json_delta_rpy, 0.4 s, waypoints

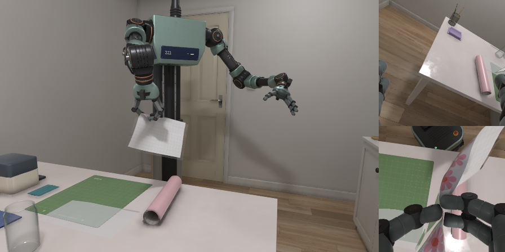R 574 -311 328, -35 20 -92, 55 84 -2, 0, tips 0 -8 128, 12 6 130, -12 7 130. L 578 319 364, 61 -63 -47, -50 -77 40, 126, tips 0 75 145, 12 -74 147, -12 -74 147. Camera 1450 -559 458, -89 42 -17, 42 91 1

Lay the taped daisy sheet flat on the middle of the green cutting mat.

{"right": {"position": {"x": -36.8, "y": -62.1, "z": -22.7}, "rotation": {"roll": 0.3, "pitch": 5.4, "yaw": 24.3}, "thumb": {"thumb_x": 0.0, "thumb_y": 1.7, "thumb_z": -1.0}, "index": {"index_x": 0.0, "index_y": -1.4, "index_z": -0.8}, "middle": {"middle_x": 0.0, "middle_y": -1.1, "middle_z": -1.6}}, "left": {"position": {"x": -0.1, "y": 0.1, "z": 0.1}}}
